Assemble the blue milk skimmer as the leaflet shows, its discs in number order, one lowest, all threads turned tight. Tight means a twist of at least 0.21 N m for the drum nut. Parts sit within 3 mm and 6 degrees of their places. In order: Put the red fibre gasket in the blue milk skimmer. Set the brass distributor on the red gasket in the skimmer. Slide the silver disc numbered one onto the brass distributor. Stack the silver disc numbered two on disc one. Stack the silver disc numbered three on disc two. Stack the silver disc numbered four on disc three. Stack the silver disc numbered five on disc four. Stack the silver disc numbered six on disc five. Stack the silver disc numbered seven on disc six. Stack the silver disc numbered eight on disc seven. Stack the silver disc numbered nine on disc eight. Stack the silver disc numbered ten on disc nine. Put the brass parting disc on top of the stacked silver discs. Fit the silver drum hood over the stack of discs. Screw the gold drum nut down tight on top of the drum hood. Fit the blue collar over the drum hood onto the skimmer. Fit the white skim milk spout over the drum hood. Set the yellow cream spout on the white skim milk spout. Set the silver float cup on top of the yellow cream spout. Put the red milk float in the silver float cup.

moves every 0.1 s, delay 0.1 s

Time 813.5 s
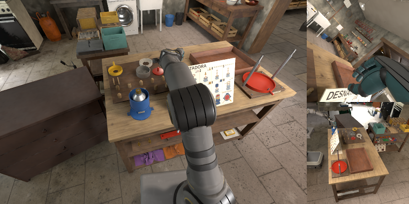C549 R531604412524588542543452577016t513525605i518554605m504553605e517557296 E494549

B494421532
B494421532
B494422531
B494423530
B495424530
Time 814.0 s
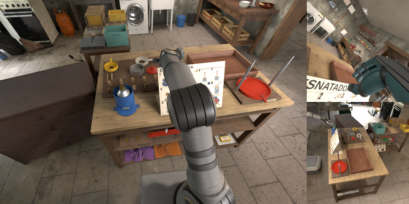C549 R531604412524588542543452577016t513525605i518554605m504553605e517557295 E494549

B495426530
B495428529
B494431527
B494435526
B495439525
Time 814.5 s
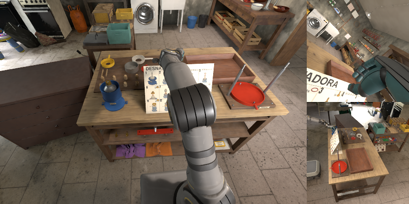C549 R531604412524588542543452577016t513525605i518554605m504553605e517557295 E494549

B496443523
B496447521
B496451519
B496456517
B496462515
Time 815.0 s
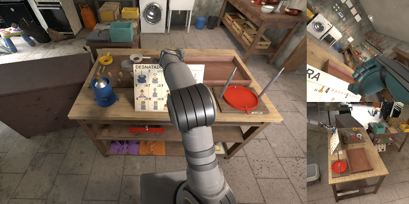C549 R531604412524588542543452577016t513525605i518554605m504553605e516557295 E494549

B497468513
B498474511
B498479508
B498485506
B499491503
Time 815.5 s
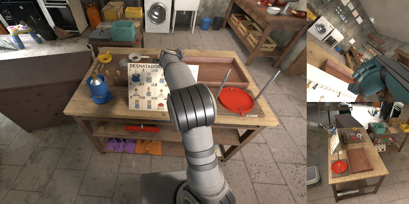C549 R531604412524588541543452577016t513525605i518554605m504553605e516557295 E494549

B500496502
B500496502
B499491504
B498484506
B498478509
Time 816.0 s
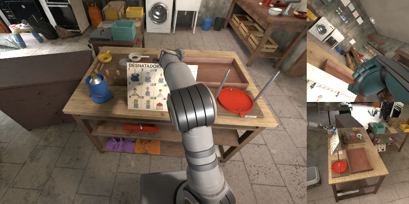C549 R531604412524588541542452577016t513525605i518554605m504553605e517557295 E494549

B498472511
B497467513
B496461516
B496456518
B496450520
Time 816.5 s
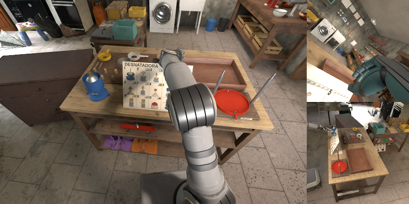C549 R531604412524588541543452577016t513525605i518554605m504553605e517557295 E494549

B496446522
B495442524
B495438525
B495434526
B495430528
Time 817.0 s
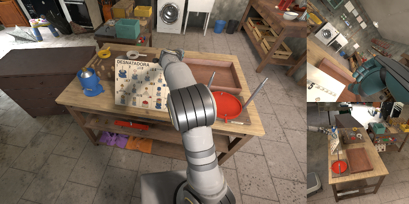C549 R531604412524588542543452577016t513525605i518554605m504553605e517557295 E494549

B495428529
B494426530
B494424531
B494422532
B495421532
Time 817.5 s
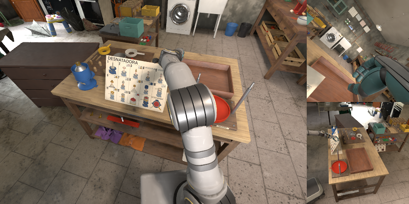C549 R531604412524588542543452577016t513525605i518554605m504553605e517557295 E494549

B494421532
B494421532
B494422532
B495422531
B495424531
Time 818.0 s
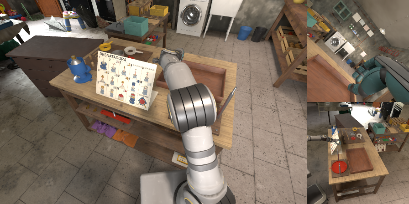C549 R531604412524588542543452577016t513525605i518554605m504553605e517557296 E494549

B495426530
B494429529
B494431528
B495434527
B495438525
